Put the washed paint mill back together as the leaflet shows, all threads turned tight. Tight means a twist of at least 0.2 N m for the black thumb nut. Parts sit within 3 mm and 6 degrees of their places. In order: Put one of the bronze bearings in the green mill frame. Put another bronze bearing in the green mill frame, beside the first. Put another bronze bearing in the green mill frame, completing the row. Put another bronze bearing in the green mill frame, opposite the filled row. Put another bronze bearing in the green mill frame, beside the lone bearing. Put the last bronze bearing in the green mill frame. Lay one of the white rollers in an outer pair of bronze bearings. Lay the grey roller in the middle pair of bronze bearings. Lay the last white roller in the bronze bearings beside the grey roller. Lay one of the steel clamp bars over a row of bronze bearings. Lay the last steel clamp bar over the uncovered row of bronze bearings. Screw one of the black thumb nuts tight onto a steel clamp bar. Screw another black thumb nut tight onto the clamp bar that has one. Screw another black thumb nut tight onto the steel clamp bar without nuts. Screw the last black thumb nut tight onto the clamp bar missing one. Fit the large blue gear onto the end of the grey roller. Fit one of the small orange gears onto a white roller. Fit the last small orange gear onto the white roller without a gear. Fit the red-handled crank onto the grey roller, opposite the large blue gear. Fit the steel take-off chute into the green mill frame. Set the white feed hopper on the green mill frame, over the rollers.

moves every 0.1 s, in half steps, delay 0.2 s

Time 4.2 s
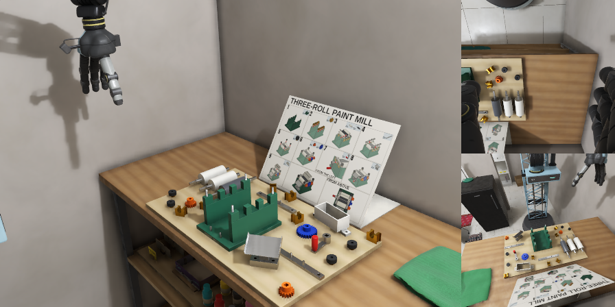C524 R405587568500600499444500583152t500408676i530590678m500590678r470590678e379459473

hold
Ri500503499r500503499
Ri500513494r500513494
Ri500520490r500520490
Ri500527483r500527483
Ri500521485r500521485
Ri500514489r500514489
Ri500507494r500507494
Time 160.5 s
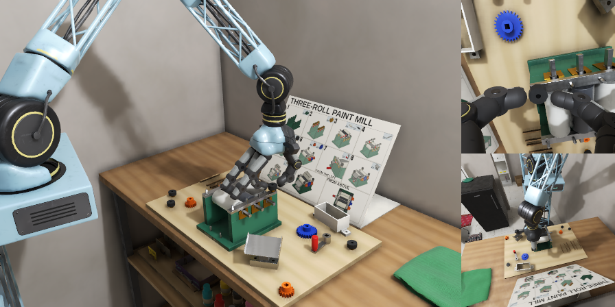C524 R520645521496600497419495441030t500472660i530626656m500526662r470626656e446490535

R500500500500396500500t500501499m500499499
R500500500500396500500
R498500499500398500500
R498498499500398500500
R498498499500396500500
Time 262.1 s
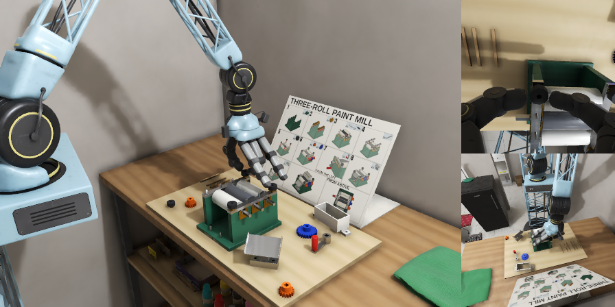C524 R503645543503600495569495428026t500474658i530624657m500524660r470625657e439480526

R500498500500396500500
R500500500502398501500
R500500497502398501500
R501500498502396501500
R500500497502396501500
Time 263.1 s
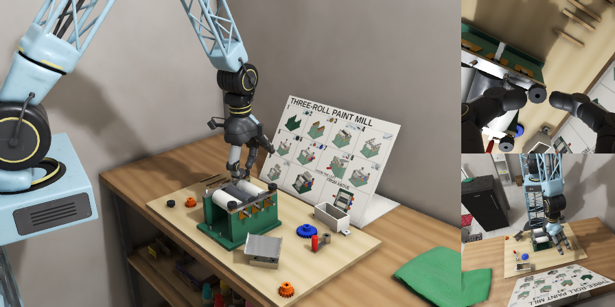C524 R502645543502600504527495596026t500474658i530624657m500524660r470625657e460478494

R501500498500396500500
R500500500500398500500
R502500501502400501500
R503502500502402501500
R501502498500402500500e539530452
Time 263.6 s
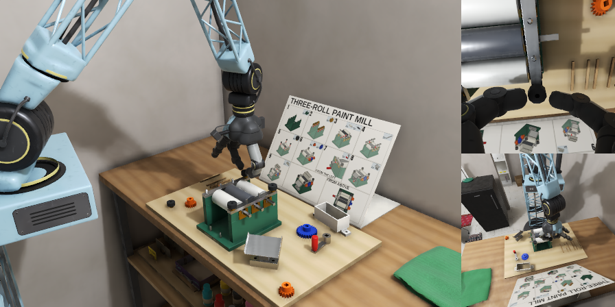C524 R502645543497600503442495581026t500474658i530624657m500524660r470625657e468482483

R499500502500402500500
R500500503500402500500
R500500500500400500500
R500502500499400502500
R500502500499402502500
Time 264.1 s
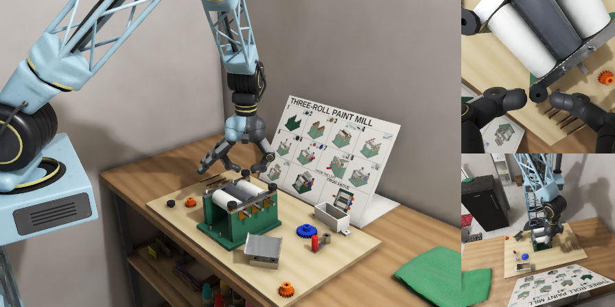C524 R503645543495600499401495491026t500474658i530624657m500524660r470625657e480492468

R499500502500414500500
R499500502500432500500
R498500499500458500500
R500500500500484500500
hold
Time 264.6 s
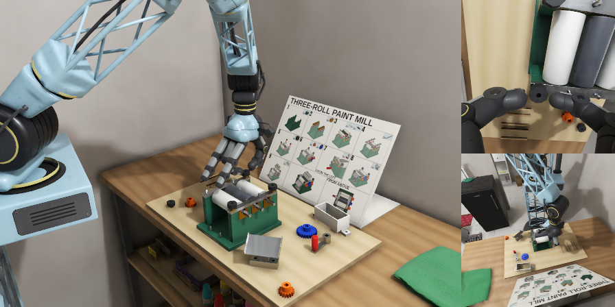C524 R503645543496600496431494428026t500474658i530624657m500524660r470625657e486498463

R499500502
Rt500500502i500502498m500498501r500501499
R500500500500500500500t500502502
Rt500502502r500501499
Rt500502502m500498501
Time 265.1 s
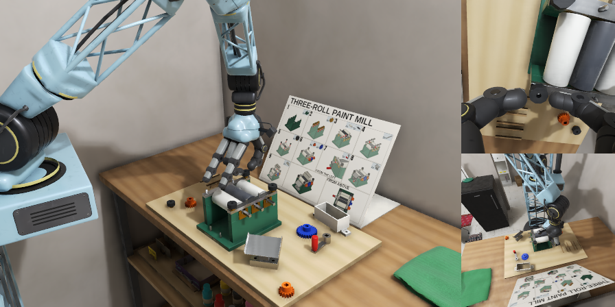C524 R503645543496600496432494427026t500474659i530625656m500523661r470625657e486498463

Rt500502502
Rt500503502m500498501
Rt500503501
Rt500503501m500498501
Rt500504500
Rt500504500
Rt500505499m500498501
Rt500505499
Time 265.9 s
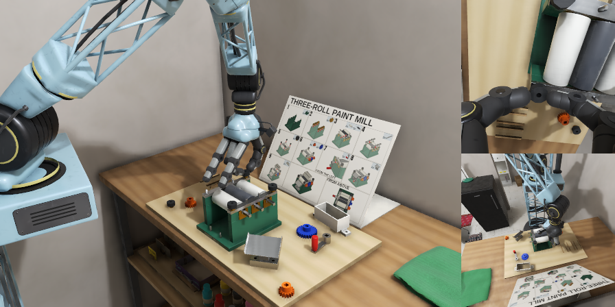C524 R503645543496600496432494427018t500479663i530626655m500521663r470625657e486498463

hold
Rm500498501
R500502497500510500500
R500502497500524500500
R500504497500550500500
R500504497500578500500
R498504499500594500500e479476522
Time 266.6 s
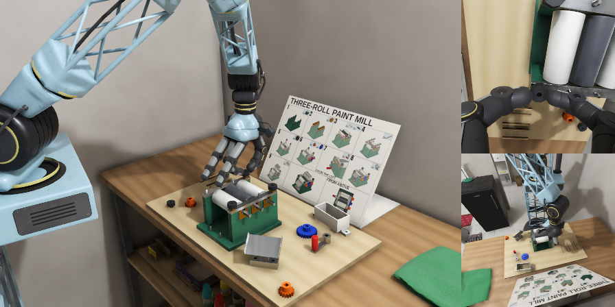C524 R503645543495600496419494442018t500480664i530626655m500521664r470625657e484496464

R497502498500600500500
R497502498500602500500
R497504498500602500500
R498504499500602500500
R498504499500602500500
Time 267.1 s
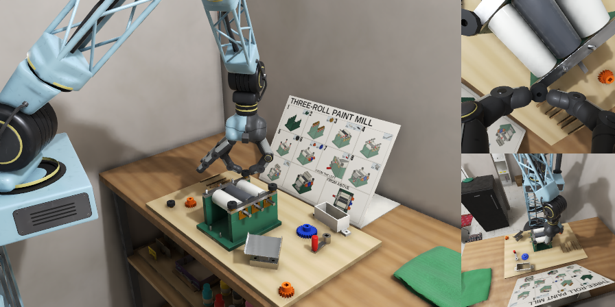C524 R503645543495600501402495521017t500480664i530626655m500521664r470625657e478490470

R497502500500602500500
R497502500500602500500
R497504500500602500500
R496502502500602500500
R498502503498602499500
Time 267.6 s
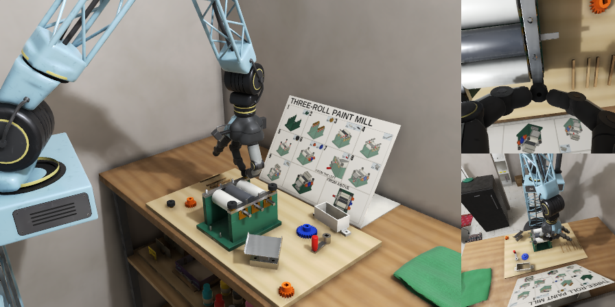C524 R503645543498600505470495595017t500480664i530626655m500521665r470625657e467481484

R498502503498602499500
R498504503500604500500
R499502504500606500500
R499502504498608499500t500500499
R499504504498608499500
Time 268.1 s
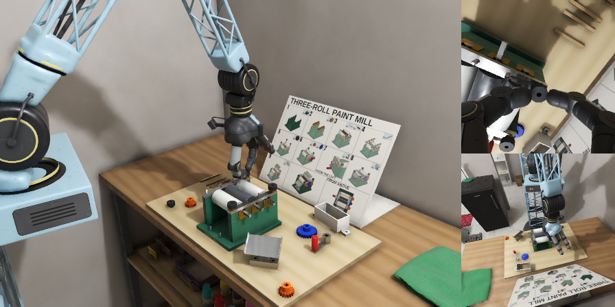C524 R502645543502600504563495578017t500480664i530626655m500521665r470625657e457477498

R500502503500606500500
R500502503500606500500t500502499
R500502503498606499500t500504499
R500502503498606499500t500505499
R502502501498608499500
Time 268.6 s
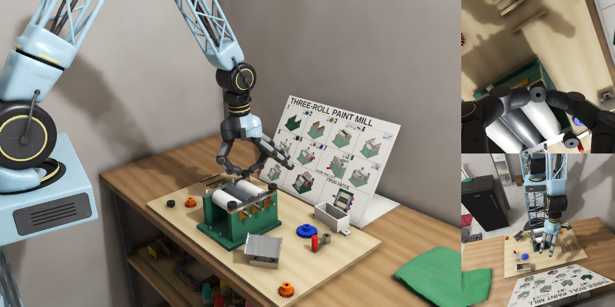C524 R503645543504600500600496498018t500478663i530626655m500520664r470625657e448477511

R502504501498608499500
R502504501500606500500
R503502500500606500500t500501499
R503504500500606500500
R503504500497608500500e479522547
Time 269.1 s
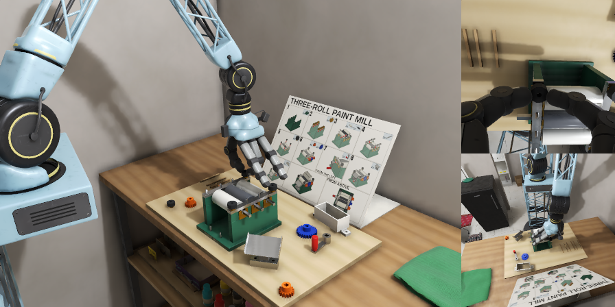C524 R503645543502600496543496410018t500479664i530626655m500521665r470625657e438480528

R501502498497608500500
R501502498500606500500t500502499
R501502498500606500500t500503499m500498501
R501504498500608500500
R500504500500598500500
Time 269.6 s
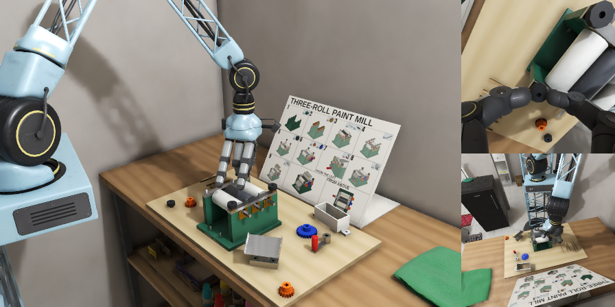C524 R503645543497600496455495411018t500479663i530626655m500520665r470625657e433485537

R498502499500576500500
R498504499500550500500t500501500
R498504499500524500500t500502499
Rt500503499
hold
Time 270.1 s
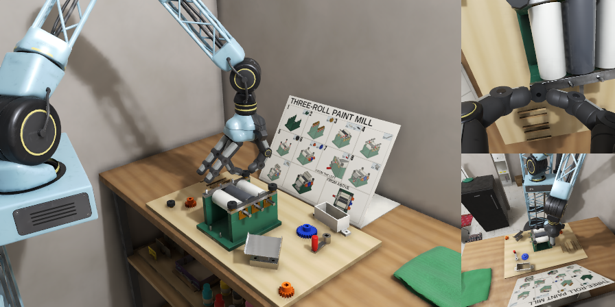C524 R503644543495600498408495462018t500479663i530626655m500520666r470625657e428490546

Rt500504499
Rt500502499m500499500r500501499
Rt500500499m500499500r500501500
Rt500499500m500501500r500501500
Rt500499500
R500502500499492502500t500499500m500502500
R500502500499478502500t500498500m500502500r500499501
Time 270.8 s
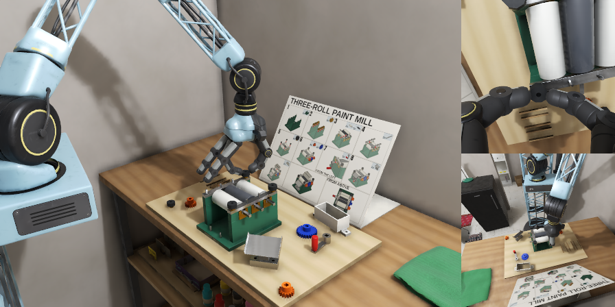C524 R503645543495600498408495462019t500478663i530626655m500521665r470625657e428490546

R500502500500454500500t500494500m500506500
R498502499501424498500t500492497i500499501m500506497
R498500499500404500500t500495496m500503496
R499498502500396500500t500500496m500499496
R499498502500394500500i500499501m500498498
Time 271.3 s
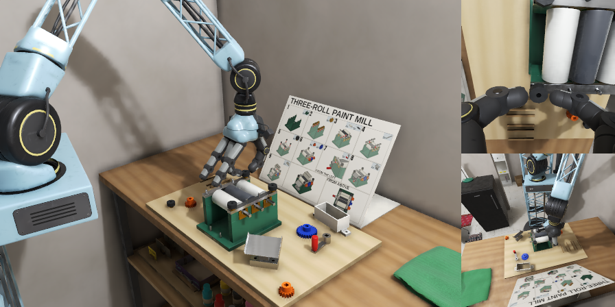C524 R503645543496600496434494425030t500472662i530626656m500527664r470625657e432487540

R498500499500396500500m500498499
R500500500500396500500m500498499
R500500500500396500500t500501499
R500498500500396500500
R498500499502396501500
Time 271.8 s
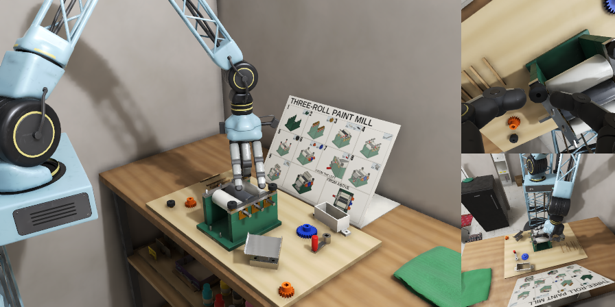C524 R503645543500600494518494402028t500473659i530625657m500525661r470625657e436482532

R498500499502396501500
R500500497500398500500
R500498500500398500500
R500498500502396501500
R500500497502396501500
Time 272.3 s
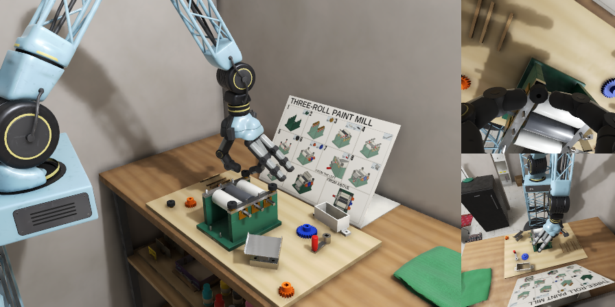C524 R502645543504600497592495462026t500474658i530625657m500524660r470625657e443478519

R501500496502396501500
R501500498500396500500
R501500498500398500500
R500500500500398503500
R501500498500396503500
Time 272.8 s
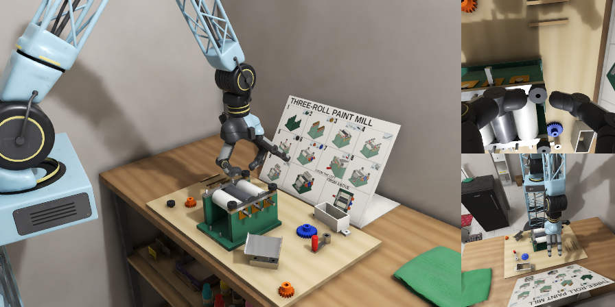C524 R503645543505600502581495558026t500474658i530625657m500524660r470625657e453477504

R501502498502396501500
R501502498500396500500
R500500500500396500500
R500500500500398503500
R503500500502400501500
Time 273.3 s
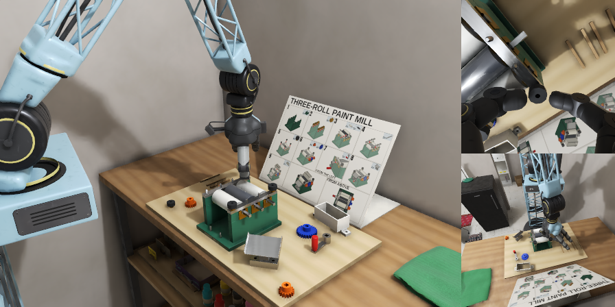C524 R503645543500600504495496600026t500474658i530625657m500524660r470625657e464479489

R503502500500400500500
R500502500500400500500
R499500502499402502500
R500500500500402500500
R500500500502402501500
